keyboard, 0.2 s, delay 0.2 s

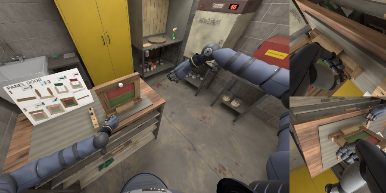R 197 345 545, -24 51 83, -59 60 -54, 69, tips 15 5 125, 21 89 125, 4 88 125, -13 89 122, -27 91 109. L -247 587 348, -63 36 69, -77 -37 -51, 6, tips 16 -36 124, 24 -56 126, 6 -57 126, -10 -42 57, -22 -41 52. Base. Head -5 46. Camera 671, 0 72 70, 100 0 0

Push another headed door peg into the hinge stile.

R> x1 L> d3 f3 w10 i2 e3 j4 x6
